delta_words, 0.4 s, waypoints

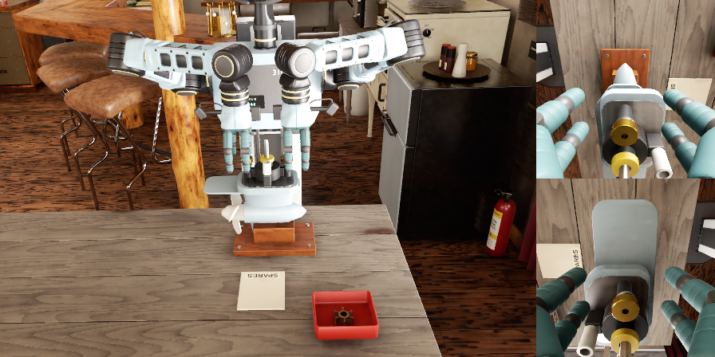R -85 476 982, 0 100 0, 2 0 100, 71, tips 19 -43 132, 19 44 131, -19 44 131, -19 -44 132. L 45 475 979, 0 100 0, -2 0 -100, 71, tips 19 42 131, 19 -45 131, -19 -45 131, -19 45 131. Base. Camera 714, -2 48 88, 100 4 0

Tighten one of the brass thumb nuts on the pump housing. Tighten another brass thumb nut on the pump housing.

R right 14 up 1 close 34t500518500i500482500m500482500r500517500 L right 16 tipaway 0 close 36t500480500i500519500m500519500r500481500 B500500500
